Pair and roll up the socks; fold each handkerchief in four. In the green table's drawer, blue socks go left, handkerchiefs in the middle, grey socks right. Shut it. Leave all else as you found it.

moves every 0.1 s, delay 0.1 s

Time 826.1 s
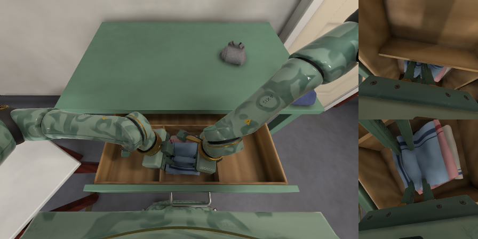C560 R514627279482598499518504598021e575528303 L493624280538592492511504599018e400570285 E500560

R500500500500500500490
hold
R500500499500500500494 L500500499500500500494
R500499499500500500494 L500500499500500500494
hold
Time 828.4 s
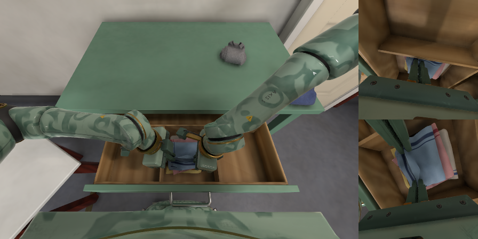C560 R514624281483598501514502599004e576524303 L494622281539592495508502600004e400569286 E500560

R501497508501495500500 L501496505501495500500
R501497509501495500500e506496499 L501497505501495500500
R502498508501496500500e508500499 L502498504501496500500
R501499505500497500500e506502499 L501499503501497500500
R500500503e502503499 L500499502
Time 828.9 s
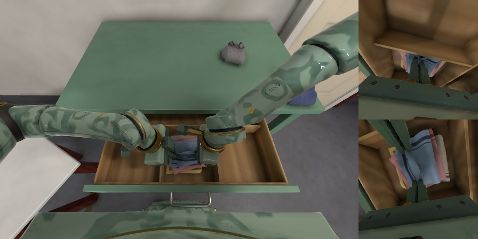C560 R515622285483598500506501600004e578523302 L494621283539592500500500600004e400569286 E500560

L500500500500499500500
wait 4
L500499500
hold
hold
R500501499501499500500 L500501499
R500503499502499500500 L500503499501499500500
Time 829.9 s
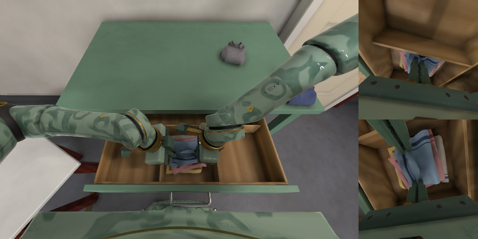C560 R515623286483598500506501600004e578523302 L494621284539592500499500600004e401569286 E500560

R500505499502499500500 L500505499502499500500
R500506499503499500500 L500507498503499500500
R500506499503499500500 L500508498503499500500
R500507499503499500500 L500507498503499500500
R500507499503499500500 L500507498503498500500
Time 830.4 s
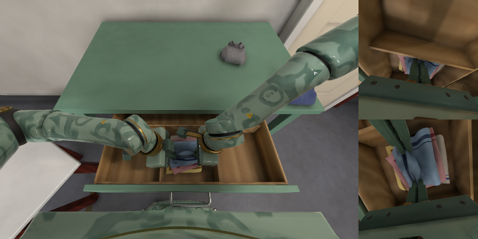C560 R515626285483598505504496600004e577526303 L494624283539592505497496600004e401572284 E500560

R500507499503499500500 L500507498503498500500
R501507499502499499500 L500506499503499500500
R501506499502499499500 L500505499
R501505499
hold
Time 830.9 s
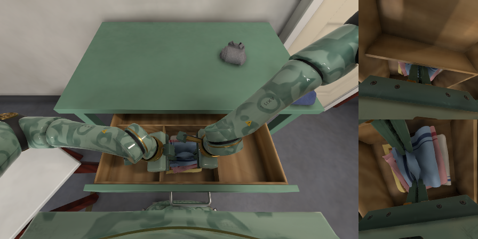C560 R515628285482598509502491600004e576529304 L495627283539592509495492600004e401575283 E500560

hold
hold
hold
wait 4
R502503500501500499500 L500501501502500501500
R501502501502500499500 L500501502503500501500
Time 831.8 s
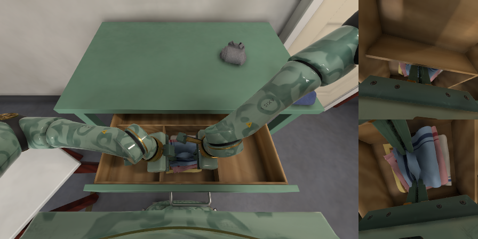C560 R515628285482598509502491600004e576529304 L494627283539592510495491600004e401575283 E500560

R501502502502501499500 L500501503
R501502504501501499510 L500501504501500500510
R502502505500500499500 L500501506500500500509
R501501506499500500508 L500500505499500500507
R500500505499500500500 L500499505
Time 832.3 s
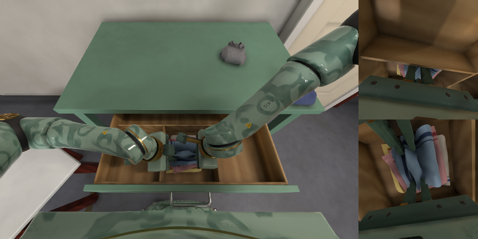C560 R515628286483598511502489599021e576529303 L494627284538592512496489599013e401575283 E500560

R500500504499500500508 L500499505499500500510
R500500505499500500500 L500499504
R500500505499500500508 L500500504499500500508
R500500504499500500500 L500500504499500500500
R500500504499500500508e504500500 L500500505498500500508
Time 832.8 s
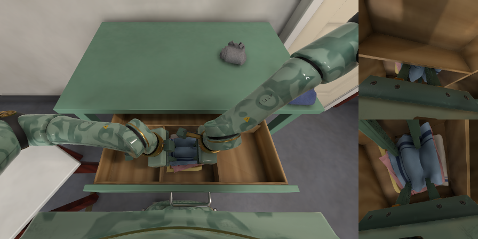C560 R515628289483598509502492600037e577528303 L494627287538592510496491600037e401574284 E500560

R500500505499500500500e506503499 L500500505
R500500505499500500508e506504499 L500500504499500500509
Re504503499 L500499502
hold
hold
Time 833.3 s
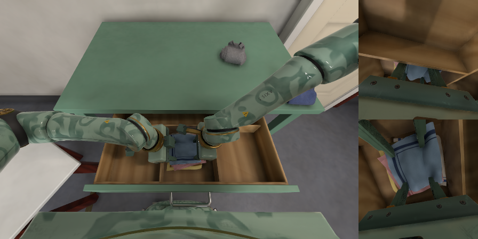C560 R515628291483598507502493600053e579529303 L494627289538592508496493600053e401573284 E500560

hold
hold
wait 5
R500495500499500500500 L500495500
R500488500498500500500 L500488500499500500500
R500481499496500500500 L500481499496500499500
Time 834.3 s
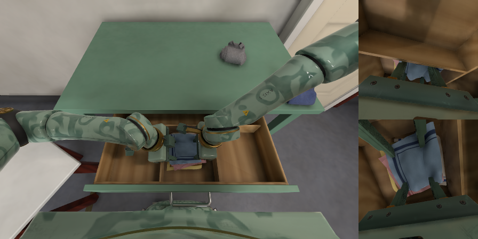C560 R515626291483598506503495600053e580527302 L494625289538592507496494600053e401571285 E500560

R500476499495501500500 L500475498494501499500
R501474498494501500500 L499473498494502500500
R502473498494501500500 L499473498494502500500
R502473498495502500500 L497474498494502500500
R504474498496502500500 L495474498496502500500
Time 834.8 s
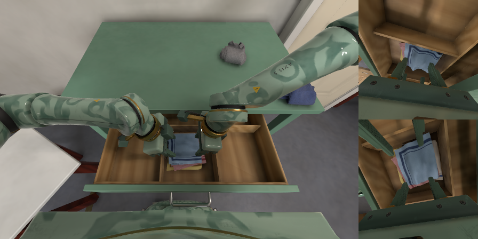C560 R516612290483598496505505600053e585517299 L494611288539592496498505600053e399562289 E500560

R506474497496501500500 L492474498497502500500
R508476497496501500500 L491476498496501500500
R508481497497501500500 L492480499497501500500
R506487497498501500500 L494486499498501500500
R503492499 L496492499
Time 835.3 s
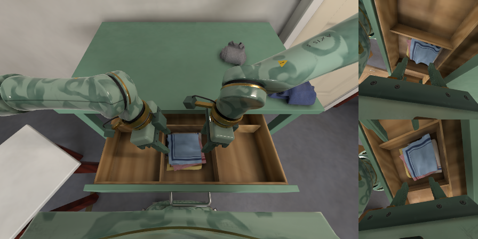C560 R519601289482598491507510599053e592510294 L490600288539592491500510600053e395553290 E500560

hold
hold
hold
R500500499
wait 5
R507493502500500500503 L495496501500501501497
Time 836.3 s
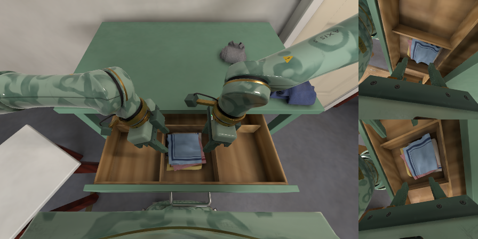C560 R520600289482598491507511599053e592510294 L489599287539591490500510599053e395552290 E500560

R514486506500500500508 L490492502500501502500
R523479509501500501500e527486478 L484488503500500504500
R529474511501500501506 L479486505499500505496
R532472513501500501500 L476484506499501505500
R532474514501501500506 L476485507500501505497
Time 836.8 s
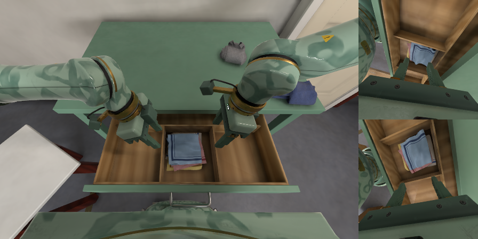C560 R530590293480598492507510599067e607504281 L481593289534593489500511599046e390545287 E500560

R533477515501500500500e531504472 L475487507500501505500
R533481515501500500506e528511475 L475488507499500505497
R534486516501500500500e526516477 L474489506499500505500
R535490517501500500504e524518478 L473490507499501505497
R535495517502500500500e520518480 L473492507499501505500
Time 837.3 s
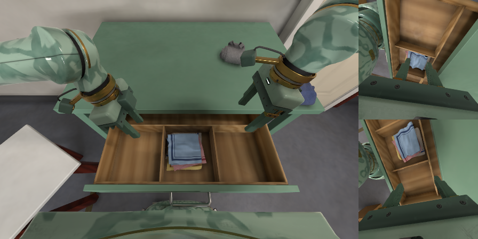C560 R549579301479597494507508599083e622510267 L468586293526596488500512599037e382538281 E500560

R535498517502500500504e516515482 L473493507500501504497
R536500517e513512484 L472494507500500504500
R536500519501501500504e510512487 L471494508500500504497
R537501520502501500500 L472495508500501505500
R537501519502500499503 L471495508499501505496
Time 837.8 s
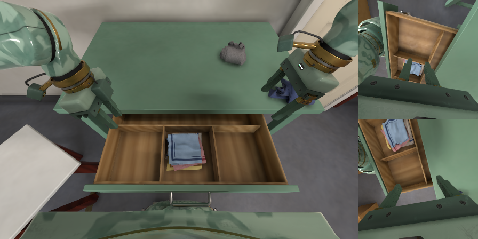C560 R568579311477597496508506600091e630518258 L453583297520597488501512599031e376535273 E500560

R537500519502500499500e505510494 L471495508499500504500
R538500520502500500504 L470495508500500504497
R539501521 L469495508500501504500
R538501521501500499504 L469496508500501504497
R538501522501500499500 L468498509500500504500
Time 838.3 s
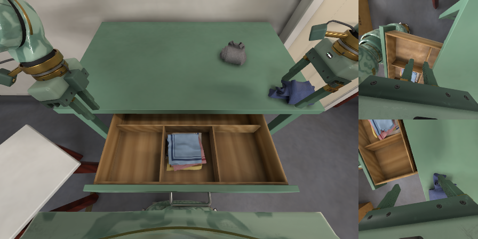C560 R588579321476597499507503600102e631521256 L436580302513598487501513599021e371533265 E500560

R537502521502500500500 L469498509500500504500
R532502517 L475498507500501504500
R523501513 L482499504500501503500
R512500507 L490500502500500502500
R504499502
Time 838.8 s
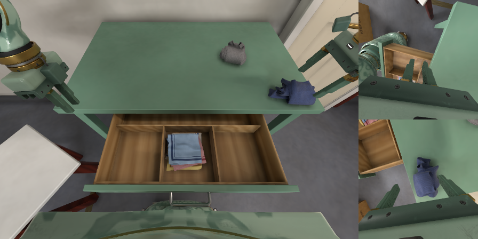C560 R604580330475597501507501600102e630522259 L423579305507599486501514599021e369533261 E500560

hold
hold
hold
hold
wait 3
R500504503500500500504
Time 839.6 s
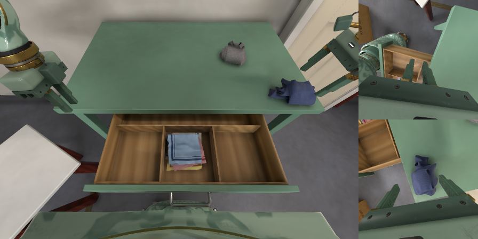C560 R604579331476597501507501600102e630522259 L423580306507599486501514599021e369533262 E500560

R500510507500499500508
R500516508500498500500
R501520508501497500500
R501521505
R500523501
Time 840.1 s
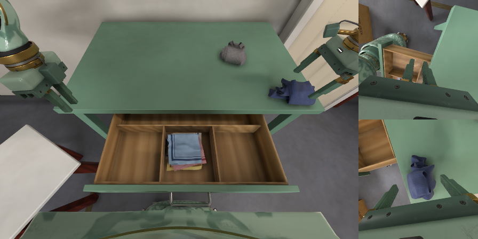C560 R605587334476597501504500600110e629524263 L423580306507599486501514599021e369533262 E500560

R499524499
R498524499
R498519500
R499513500
R500507499
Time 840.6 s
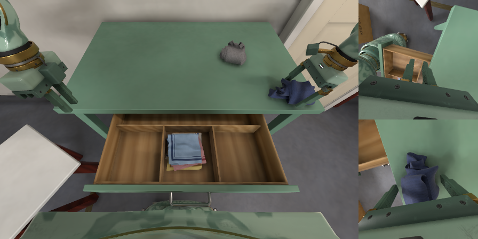C560 R604599335476597501504500600110e628528265 L423580306507599486501514599021e369533261 E500560

hold
hold
hold
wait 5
R500499500500500500497
hold
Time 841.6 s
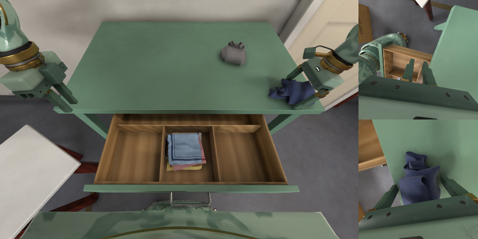C560 R604600335476597501504500600107e628528265 L423580306507599486501514599021e369533262 E500560

R500500500500500500497
hold
R500499499500500500497
R499499499
R500499499500500500497
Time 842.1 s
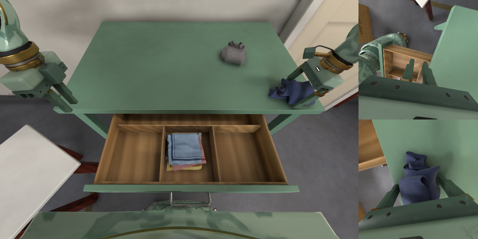C560 R604600335476597501504500600101e628528265 L423580306507599486501514599021e369533262 E500560

R500500500
R500500500500500500497
hold
R500499499500500500497
hold
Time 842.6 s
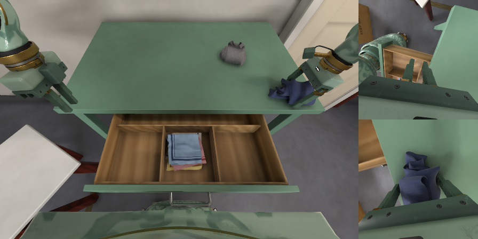C560 R604600335476597501504500600092e628528265 L423580306507599486501514599021e369533261 E500560

R500499500500500500497
hold
R500500499500500500497
R500500499
R500499499500500500497
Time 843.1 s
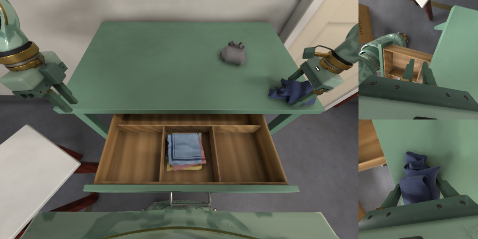C560 R604600335476597501504500600086e628528265 L423580306507599486501514599021e369533261 E500560

R500499500
R500499500500500500497
hold
R500499499500500500497
hold
